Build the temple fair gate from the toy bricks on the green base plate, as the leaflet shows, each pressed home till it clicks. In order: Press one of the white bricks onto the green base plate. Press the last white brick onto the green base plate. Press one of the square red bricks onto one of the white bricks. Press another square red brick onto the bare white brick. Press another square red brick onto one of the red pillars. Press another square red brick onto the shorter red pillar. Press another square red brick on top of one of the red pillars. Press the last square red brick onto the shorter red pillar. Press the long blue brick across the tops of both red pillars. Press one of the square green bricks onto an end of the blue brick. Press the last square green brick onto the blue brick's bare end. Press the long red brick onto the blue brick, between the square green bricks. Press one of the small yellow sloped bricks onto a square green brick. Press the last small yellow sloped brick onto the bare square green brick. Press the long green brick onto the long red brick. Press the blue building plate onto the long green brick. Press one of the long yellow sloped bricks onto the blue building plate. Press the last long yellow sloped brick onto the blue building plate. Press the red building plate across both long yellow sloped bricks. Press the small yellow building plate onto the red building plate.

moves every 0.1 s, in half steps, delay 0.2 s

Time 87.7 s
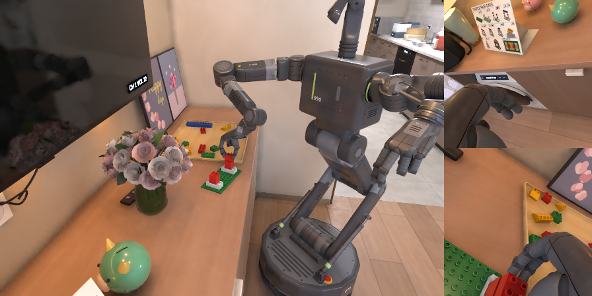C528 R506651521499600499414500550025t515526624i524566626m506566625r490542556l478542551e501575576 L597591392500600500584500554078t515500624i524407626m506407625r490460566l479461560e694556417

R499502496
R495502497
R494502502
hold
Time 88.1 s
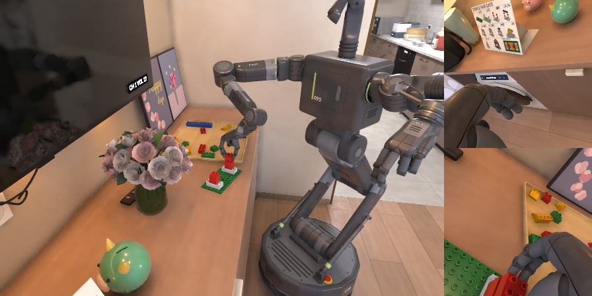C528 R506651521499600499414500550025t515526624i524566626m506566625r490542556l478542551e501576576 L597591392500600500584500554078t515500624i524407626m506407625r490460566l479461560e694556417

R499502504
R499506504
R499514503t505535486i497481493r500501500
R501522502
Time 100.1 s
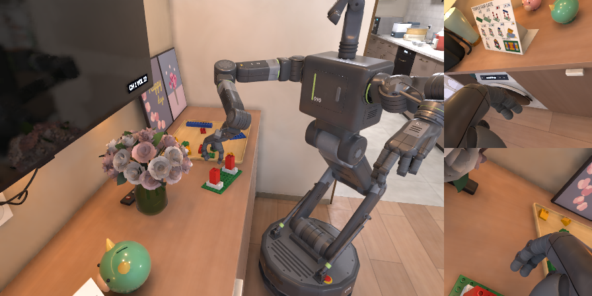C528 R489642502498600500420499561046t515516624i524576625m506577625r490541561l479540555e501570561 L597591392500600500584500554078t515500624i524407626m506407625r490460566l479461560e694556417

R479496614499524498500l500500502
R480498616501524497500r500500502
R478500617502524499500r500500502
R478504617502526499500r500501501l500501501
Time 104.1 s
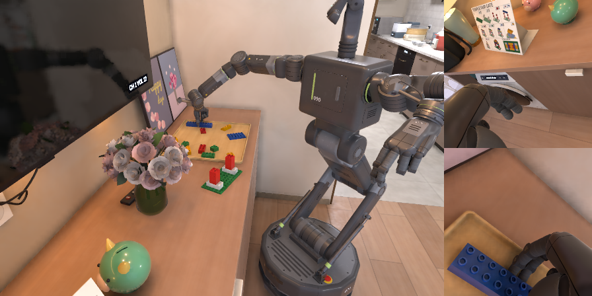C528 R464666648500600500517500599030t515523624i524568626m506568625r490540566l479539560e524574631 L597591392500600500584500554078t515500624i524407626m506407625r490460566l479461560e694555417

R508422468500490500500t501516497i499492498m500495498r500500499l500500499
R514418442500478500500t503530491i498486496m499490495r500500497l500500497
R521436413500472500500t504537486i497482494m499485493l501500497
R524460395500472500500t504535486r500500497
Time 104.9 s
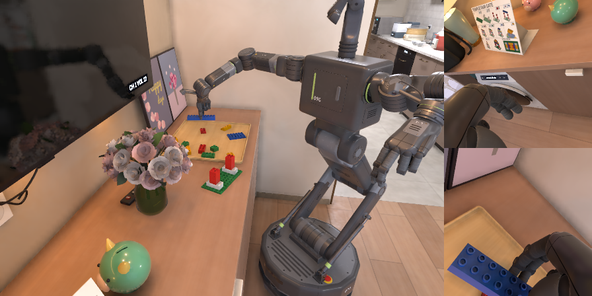C528 R469647626499600500495500600025t515526624i523566626m506566625r490540562l479540556e533570639 L597591393500600500584500554078t515500624i524407626m506407625r490460566l479461560e694555417

R528484383499472498500
R528486383499472498500r500501498l500501498e458492463
R526486384500472500500
R525484384500472500500
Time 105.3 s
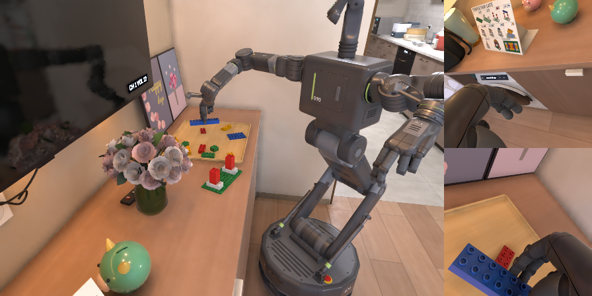C528 R475643603499600500476500597025t515526624i523566626m505566625r490540559l479540553e528570635 L597591392500600500584500554078t515500624i524407626m506407625r490460566l479461560e694555417

R527486385499472498500t503534486r499501499l500501499
R527484385499474498500
R527484385500474500500e449490429
R527486385500472500500r500501499e449490418
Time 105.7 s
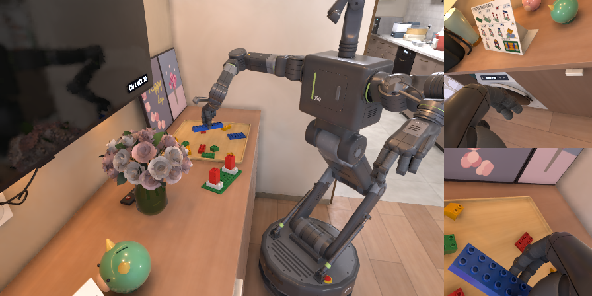C528 R481641579500600500457500590025t515526624i523566626m505566625r490541557l478541552e519569625 L597591392500600500584500554078t515500624i524407626m506407625r490460566l479461560e694555417

R528488387499472498500e454492414
R529490385499472498500e458498413
R527492385500472500500e463498407
R527498385500472500500e468496397
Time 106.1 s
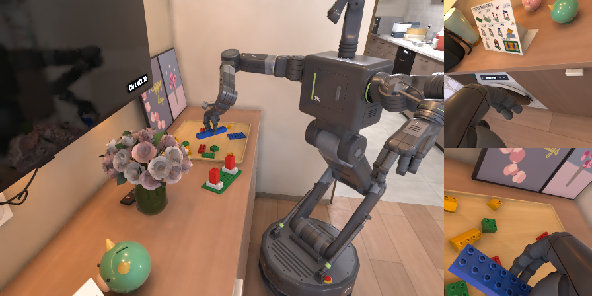C528 R486638556500600500440499580025t515526624i523566626m505566625r490542556l478542551e509567609 L597591392500600500584500554078t515500624i524407626m506407625r490460566l479461560e694555417

R527500385497472499500e475478393
R527502385497472499500e482478390
R528506387500472500500
R526512394500474500500
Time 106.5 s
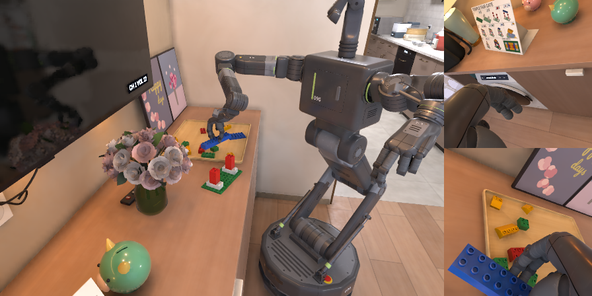C528 R492637532500600500426500567025t515526624i523566626m505566625r490542556l478542551e502566588 L597591392500600500584500554078t515500624i524407626m506407625r490460566l479461560e694555417

R521524417500480500500
R513532443498486501500
R506524475
R502510493
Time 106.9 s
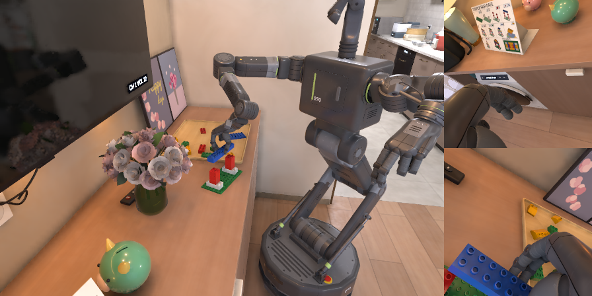C528 R497640510500600501415499553025t515526624i523566626m505566625r490542556l478542551e500566568 L597591392500600500584500554078t515500624i524407626m506407625r490460566l479461560e694555417

hold
Rt502534486i499480493r500501499
hold
R498502501
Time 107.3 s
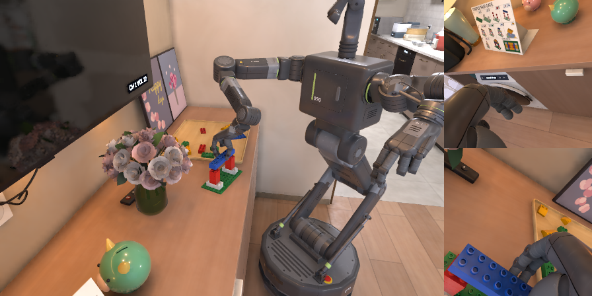C528 R498643507499600500414499551025t515526624i523566626m505566625r490542556l478542551e501568564 L597591392500600500584500554078t515500624i524407626m506407625r490460566l479461560e694555417

R500510500499498498500
R500514500
R500512500t506535487i497482494m500483493
R500506500498500501500
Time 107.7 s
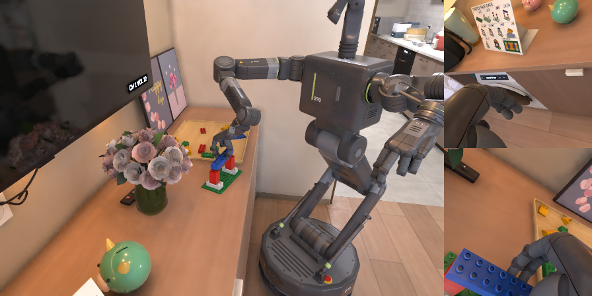C528 R498644507500600500414500550025t512525624i525564625m506566625r490543556l478542551e501568564 L597591392500600500584500554078t515500624i524407626m506407625r490460566l479461560e694555417

R502500499
R503500501
R501500504t507536486
R497500505
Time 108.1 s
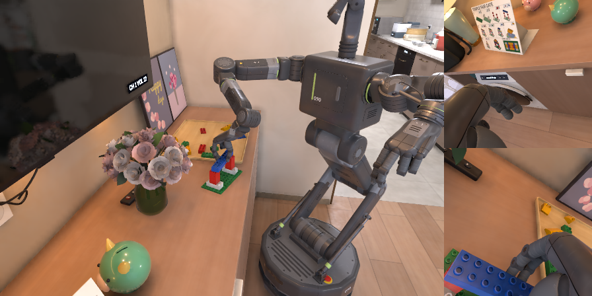C528 R498646506500600499413500550025t512525624i525564626m507566625r490543556l478542551e501569564 L597591392500600500584500554078t515500624i524407626m506407625r490460566l479461560e694555417

R493500504
hold
R497500499
R499502498t508536486
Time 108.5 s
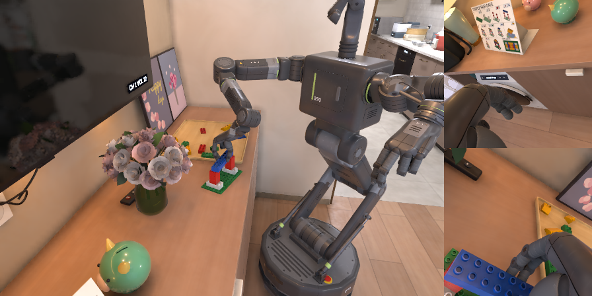C528 R498646507500600499413500550025t513525624i526564626m508566625r490543556l478542551e501569565 L597591392500600500584500554078t515500624i524407626m506407625r490460566l479461560e694555417

R502504499
R501504502
hold
hold
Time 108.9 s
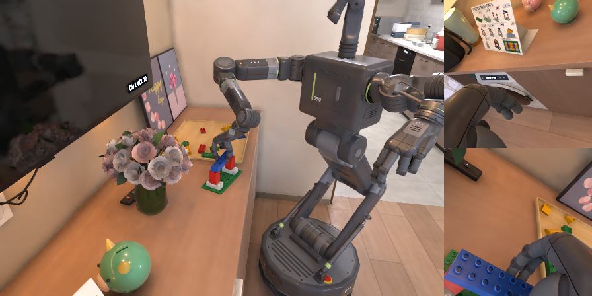C528 R498646506500600499413500550025t513525624i526564626m508566625r490543556l478542551e501569564 L597591392500600500584500554078t515500624i524407626m506407625r490460566l479461560e694555417

R501500502
R498496501
R498490501
R498486501
R501488502t507536486i495481493
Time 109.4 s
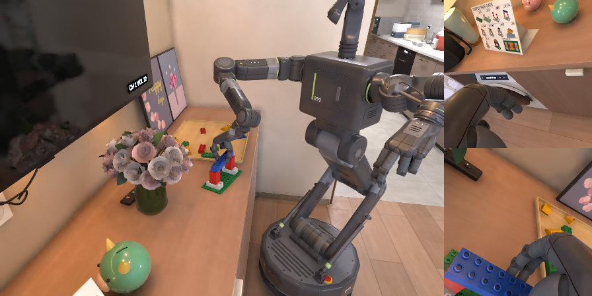C528 R498646506500600499413500550025t515525624i526564626m508566625r490543556l478542551e501569564 L597591392500600500584500554078t515500624i524407626m506407625r490460566l479461560e694555417

hold
hold
hold
R499504503502504499500
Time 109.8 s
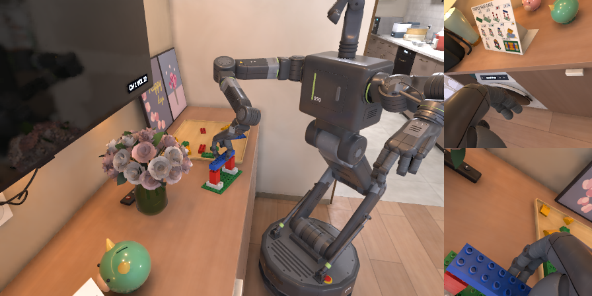C528 R498644506500600499413500550025t517524624i523565626m507564625r490543556l478542551e501568565 L597591392500600500584500554078t515500624i524407626m506407625r490460566l479461560e694555417

R501508504502508499500t502537485m498487494
R501508504
R501506502
R496504501
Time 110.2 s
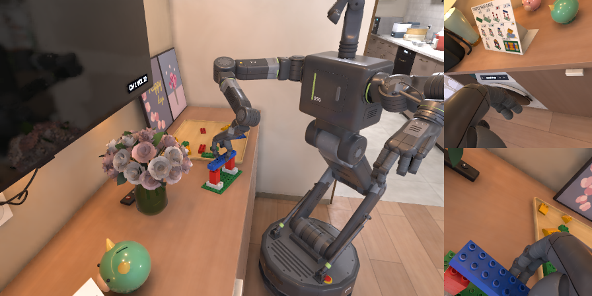C528 R498645507500600500415500552025t519524624i523565626m506564625r490543556l478542551e501569564 L597591392500600500584500554078t515500624i524407626m506407625r490460566l479461560e694555417

R496502501500498500500t502536486
R498498501
R501498497500500500500
R504500499500502500500t501536486
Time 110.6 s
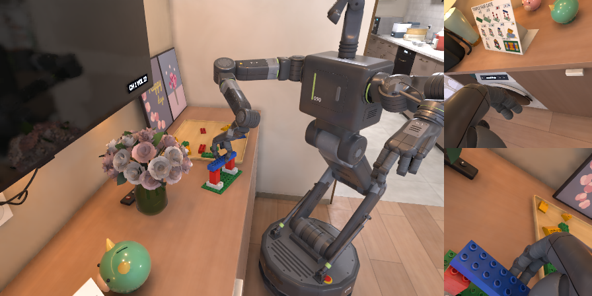C528 R498646507500600500415500553025t518524624i522565626m505564625r490543556l478542551e501570564 L597591392500600500584500554078t515500624i524407626m506407625r490460566l479461560e694555417

R504500501
R504500505
R503500508500498500500
R497500509500500500500t501536486
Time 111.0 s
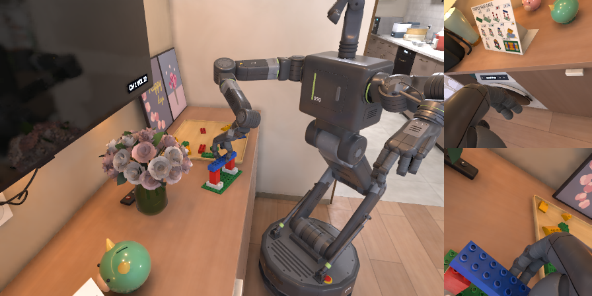C528 R498646506500600500415500553025t517524624i522565626m505564625r490543556l478542551e501570563 L597591392500600500584500554078t515500624i524407626m506407625r490460566l479461560e694555417

R494500506
R492500503
R493500498
R497500497
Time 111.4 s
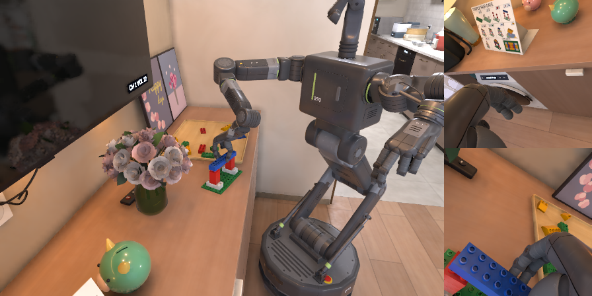C528 R498646507500600500415500553025t515525624i522565626m505565625r490543556l478542551e501570564 L597591392500600500584500554078t515500624i524407626m506407625r490460566l479461560e694555417

R501500497
R504502499
R503502501
R503504503
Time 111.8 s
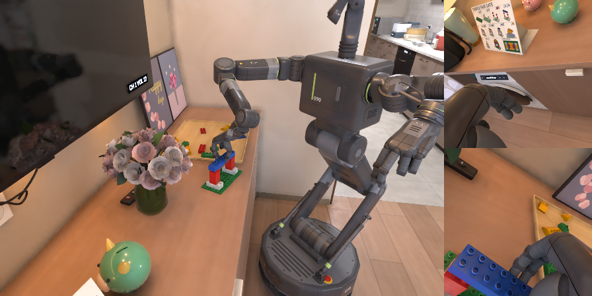C528 R498646507500600500415500553025t514525624i522565626m505565625r490543556l478542551e501570563 L597591392500600500584500554078t515500624i524407626m506407625r490460566l479461560e694555417

hold
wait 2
R501508502
R501514502
R502514506499498498500
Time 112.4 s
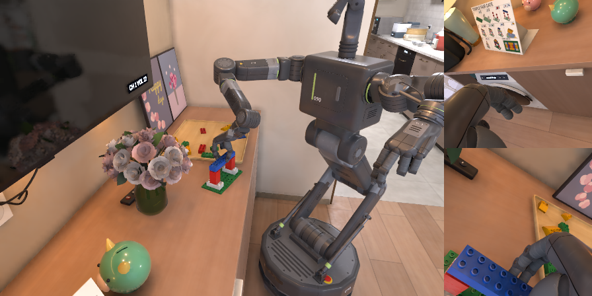C528 R498646506500600500415500553025t514525624i523565626m505566625r490543556l478542551e501570563 L597591392500600500584500554078t515500624i524407626m506407625r490460566l479461560e694555417

R503512508
R503512508501500497500
R502512506502504499500
R499512503
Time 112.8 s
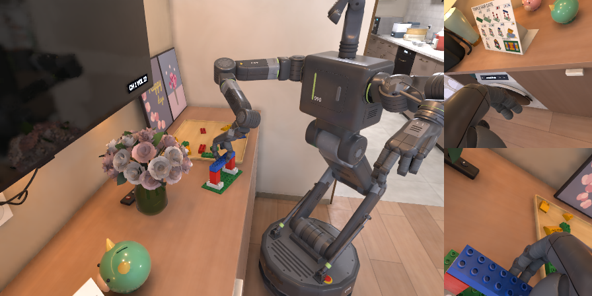C528 R498646507500600499415500552025t514525624i523565626m505565625r490543556l478542551e501570564 L597591392500600500584500554078t515500624i524407626m506407625r490460566l479461560e694555417

R497512497
R497512497501498497500
R497512499501496497500
R499512503
